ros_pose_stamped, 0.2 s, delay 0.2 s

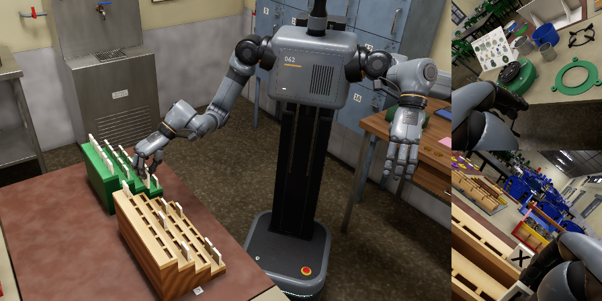R 566 -415 193, 22 -13 -97, 78 -57 25, 2, tips 16 37 123, 24 55 124, 6 54 124, -13 42 57. L 519 277 380, 0 0 -100, -100 0 0, 96, tips 17 13 122, 29 -106 123, 6 -107 125, -18 -107 121. Camera 1431 130 954, -79 -26 -56, -32 95 1
right_pose: {position: {x: 0.5663, y: -0.4149, z: 0.1931}, orientation: {x: 0.884, y: 0.449, z: 0.066, w: 0.110}}
right_gripper: {position: 0.0016}
right_thumb: {thumb_x: 0.0165, thumb_y: 0.0365, thumb_z: 0.1226}
right_index: {index_x: 0.0242, index_y: 0.0550, index_z: 0.1243}
right_middle: {middle_x: 0.0056, middle_y: 0.0542, middle_z: 0.1239}
right_ring: {ring_x: -0.0135, ring_y: 0.0422, ring_z: 0.0570}
left_pose: {position: {x: 0.5189, y: 0.2770, z: 0.3795}, orientation: {x: 0.707, y: -0.707, z: 0.000, w: 0.001}}
left_gripper: {position: 0.0960}
left_thumb: {thumb_x: 0.0168, thumb_y: 0.0126, thumb_z: 0.1220}
left_index: {index_x: 0.0291, index_y: -0.1060, index_z: 0.1235}
left_middle: {middle_x: 0.0056, middle_y: -0.1069, middle_z: 0.1246}
left_ring: {ring_x: -0.0180, ring_y: -0.1070, ring_z: 0.1210}

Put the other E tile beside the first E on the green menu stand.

right_pose: {position: {x: 0.4841, y: -0.4739, z: 0.1754}, orientation: {x: 0.885, y: 0.449, z: 0.064, w: 0.105}}
right_gripper: {position: 0.0000}
right_thumb: {thumb_x: 0.0216, thumb_y: 0.0701, thumb_z: 0.1050}
right_index: {index_x: 0.0232, index_y: 0.0380, index_z: 0.1163}
right_middle: {middle_x: 0.0056, middle_y: 0.0375, middle_z: 0.1142}
right_ring: {ring_x: -0.0133, ring_y: 0.0415, ring_z: 0.0574}
left_pose: {position: {x: 0.5188, y: 0.2773, z: 0.3796}, orientation: {x: 0.707, y: -0.707, z: 0.000, w: 0.000}}
